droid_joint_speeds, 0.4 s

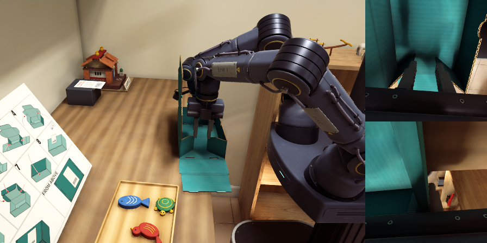R joints -48 63 -73 98 33 80 -28, 387 -191 856, -43 0 -90, -1 -100 0, 9. L joints -6 48 40 92 -48 71 -29, 444 -11 899, 1 0 -100, -100 6 -1, 33. Torso joints 449. Base. Camera 567 791 1393, -6 -87 -49, -100 4 5

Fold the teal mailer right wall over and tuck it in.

[-0.02, -0.03, 0.00, 0.05, 0.00, -0.08, -0.01, 0.78, -0.01, -0.01, 0.01, -0.01, 0.00, 0.01, 0.00, 0.69, -0.002, -0.001, 0.000, -0.001]
